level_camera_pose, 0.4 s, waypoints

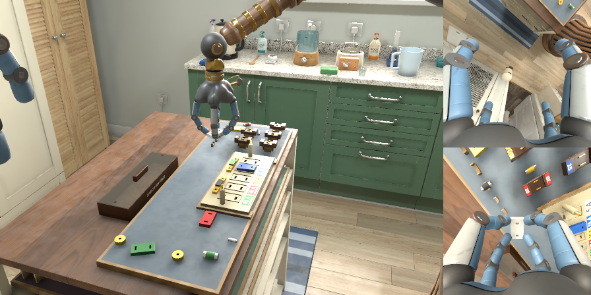R -29 564 1204, 0 100 1, -5 1 -100, 44, tips 0 -32 178, 32 1 179, 1 32 178, -32 0 178. L -296 154 355, 0 100 0, 49 0 87, 195, tips 0 110 179, 110 0 179, 0 -110 179, -110 0 179. Base. Camera 664, -1 46 89, 100 2 0
R493641551500600501495501400044t500500500i500500500m500500500r500500500 L426538339500600500549500587195t500500500i500500500m500500500r500500500 B500500500

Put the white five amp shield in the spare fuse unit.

R502630542500600500561500421029t500503499i494497498m499496498r505502498
